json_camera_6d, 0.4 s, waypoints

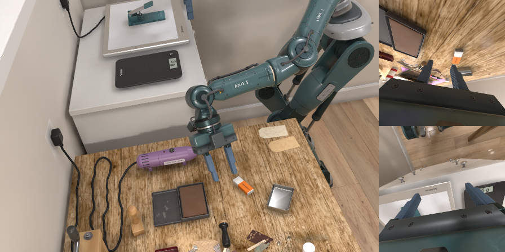R -4 -409 1426, 12 74 66, 12 65 -75, 110. L 91 123 1076, 32 94 14, 91 -34 24, 43. Camera 1628, -12 -74 -66
{"right": {"position": [-0.004, -0.409, 1.426], "rotation": [0.985, -0.172, 0.007, 0.119, 0.652, -0.749], "gripper": 0.110}, "left": {"position": [0.091, 0.123, 1.076], "rotation": [-0.271, -0.055, 0.961, 0.910, -0.342, 0.236], "gripper": 0.043}}

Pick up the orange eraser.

{"right": {"position": [-0.004, -0.409, 1.426], "rotation": [0.985, -0.172, 0.007, 0.119, 0.652, -0.749], "gripper": 0.110}, "left": {"position": [0.118, 0.120, 1.101], "rotation": [-0.432, -0.052, 0.900, 0.815, -0.449, 0.365], "gripper": 0.043}}
